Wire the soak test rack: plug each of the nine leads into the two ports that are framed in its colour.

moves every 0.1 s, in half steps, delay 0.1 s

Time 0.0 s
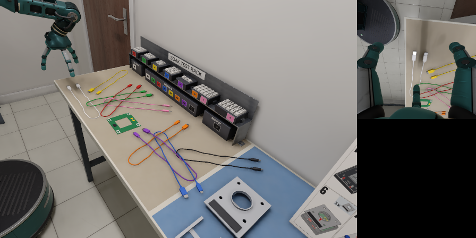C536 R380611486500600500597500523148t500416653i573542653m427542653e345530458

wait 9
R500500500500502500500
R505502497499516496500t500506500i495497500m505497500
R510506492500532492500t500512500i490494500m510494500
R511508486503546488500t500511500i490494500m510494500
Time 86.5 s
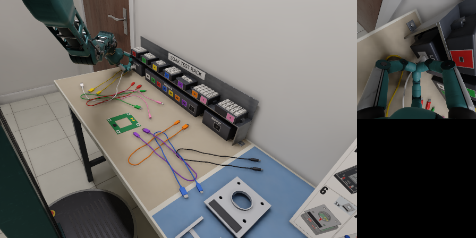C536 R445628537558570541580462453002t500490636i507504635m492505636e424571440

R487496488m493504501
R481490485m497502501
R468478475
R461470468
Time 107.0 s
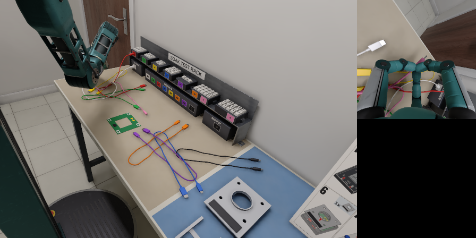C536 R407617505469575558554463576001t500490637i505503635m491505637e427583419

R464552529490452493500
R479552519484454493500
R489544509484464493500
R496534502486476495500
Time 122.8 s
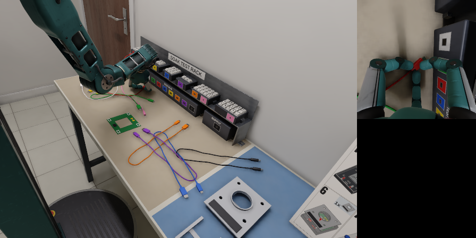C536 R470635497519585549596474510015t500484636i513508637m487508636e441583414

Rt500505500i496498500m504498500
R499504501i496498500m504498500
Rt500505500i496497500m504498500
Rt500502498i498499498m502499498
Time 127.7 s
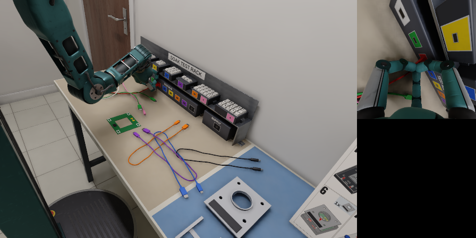C536 R483628491546577544587468463001t500491637i505503635m491505637e436587405

hold
R514498511
R506500506
R500500500
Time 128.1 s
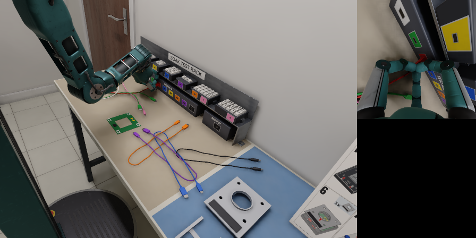C536 R483628491547577544587468463000t500491637i505503635m491505637e436587405

R496500496
hold
Rt500508495i492495494m510494492
Rt500509494i491495493m511494491
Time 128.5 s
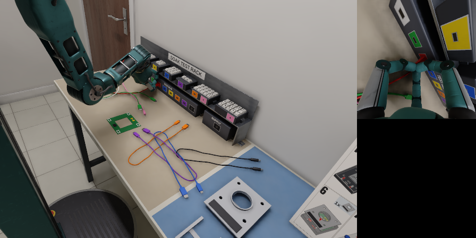C536 R483628491548576544587468462000t500491637i505503636m491505637e435588403

Ri490494492
R496502496i491495492
Rt500505495i495497495m507496493
R493502493t500498498i503502499m500500497
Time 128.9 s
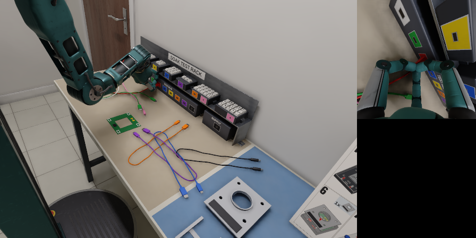C536 R483628491548576545587468462000t500491637i505503636m491505637e435588403

R491500492t500493499i508505500m495503499
R489498492t500492500i509505501m494504500
R486496489t500494501
R480492483
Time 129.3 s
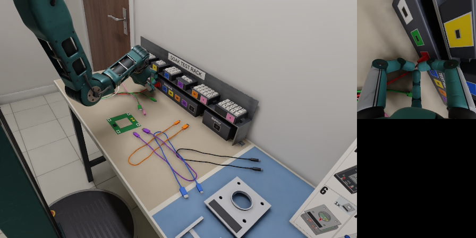C536 R481628489547576544587468462011t500485636i512507635m488507636e434588402

R468478475
R460468470
R471476478
hold
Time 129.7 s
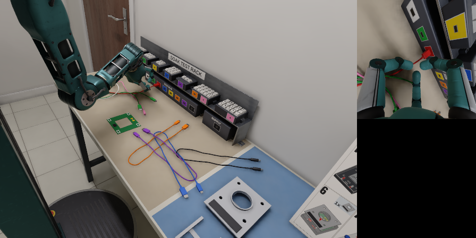C536 R475624484547576544587468462017t500483636i515508636m486508636e430589397

R500500500
hold
hold
hold
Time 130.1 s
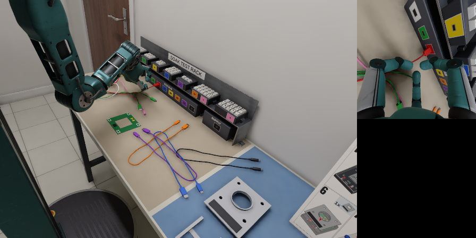C536 R473623483547576544587468462017t500483636i515508636m486508636e429589396

R501496499
R501486499e500488500
R500472500e500472500
R500460500e500460500
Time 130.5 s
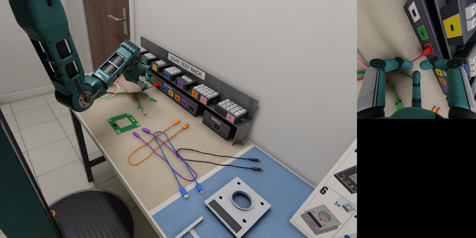C536 R474621483547576544587468462017t500483636i515508636m486508636e429589396

R500452500e501458501
R500452500e501458501
R500454500e501458501
R500456500e500458500
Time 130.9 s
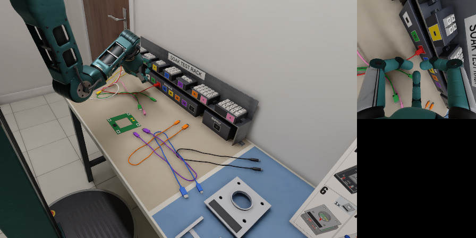C536 R473611483547576544587468462017t500483636i515508636m486508636e429580396

R500460500e500458500
R500460500e500458500
R500458500e500458500
R500458500e500458500
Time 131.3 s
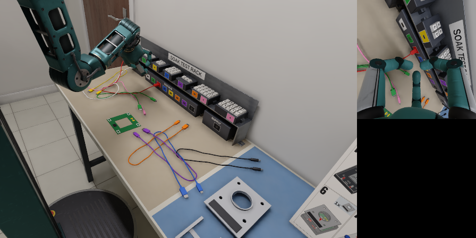C536 R473602483547576544587468462017t500483636i515508636m486508636e429571396

R500460500e500458500
R500462500e500458500
R500468500e499458499
R500480500e499468499
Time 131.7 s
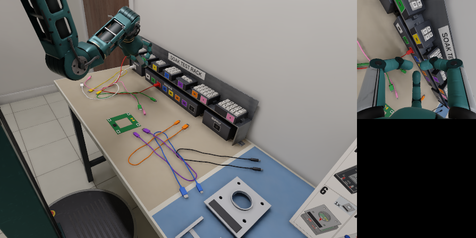C536 R473593483547576544587468462017t500483636i515508636m486508636e429561396

hold
hold
hold
hold
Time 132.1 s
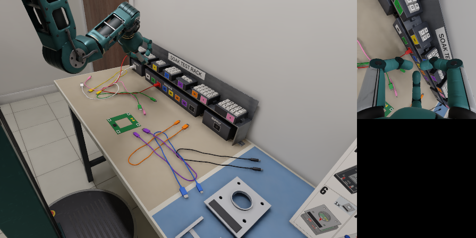C536 R473591483547576544587468462017t500483636i515508636m486508636e429557396

R512510479499498501500
R526522453
R538532431497496503500
R546536420494496503500
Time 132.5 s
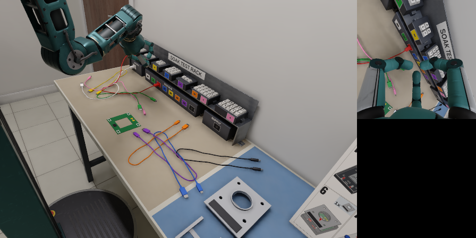C536 R476593478546577544588468464017t500483636i515508636m486508636e428558393

R551538413494496503500
R551540413496496504500
R551540413496496504500
R551540413494496503500
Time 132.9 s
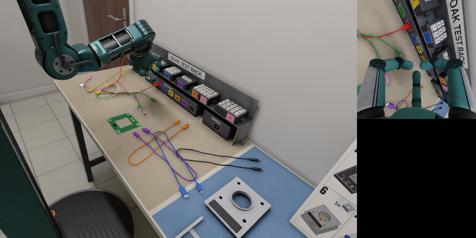C536 R486601460543579544590470468017t500483636i515508636m486508636e426558389

R551540413494496503500
R552538414494496503500
R552538414493496504500
R551540413493496504500
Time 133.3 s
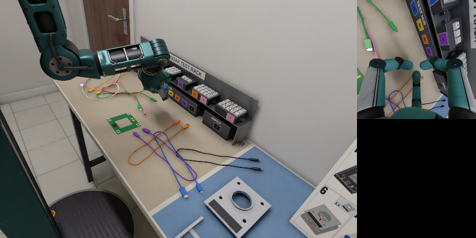C536 R497610441539582543592471472017t500483636i515508636m486508636e429558388

R551538413494496503500
R551538416494496503500
R541540428494498503500
R533542443494498503500
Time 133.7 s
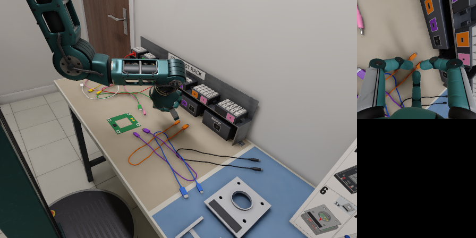C536 R508619422534584542593474476017t500483636i515508636m486508636e440557388

R523538461
R515530476
R505516489497500500500
hold
